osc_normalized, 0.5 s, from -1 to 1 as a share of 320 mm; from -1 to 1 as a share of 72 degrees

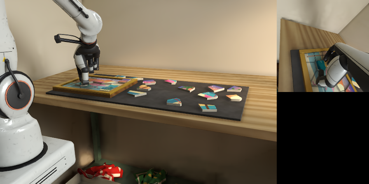R 507 75 24, -1 1 -100, 74 67 0, 27, tips 24 32 154, 24 101 156, 9 62 105, -14 58 92, -31 56 82. Camera -385 -569 309, 88 38 -29, 39 -92 -3

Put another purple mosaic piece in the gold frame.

[0.021, -0.034, 0.050, 0.000, 0.000, 0.000, 0.61, -0.001, 0.000, 0.005, -0.001, 0.003, 0.005, 0.000, 0.000, 0.003, 0.000, 0.000, 0.000, 0.001, 0.000, 0.003]
